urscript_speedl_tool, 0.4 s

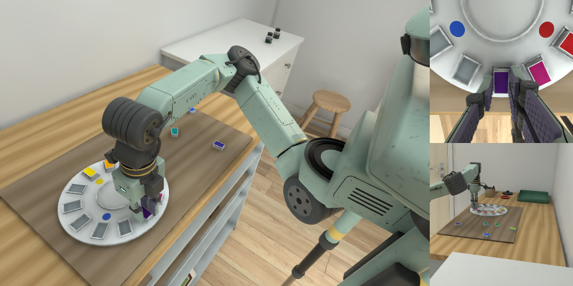R -98 499 306, -1 100 0, 55 0 83, 19. Base. Camera 543, 8 67 74, 99 -12 0

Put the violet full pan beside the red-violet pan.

speedl(in_tool([-0.001, 0.000, 0.002, 0.00, 0.00, 0.00]), a=5)
rq_move(192)
set_base([0.000, 0.000, 0.000])
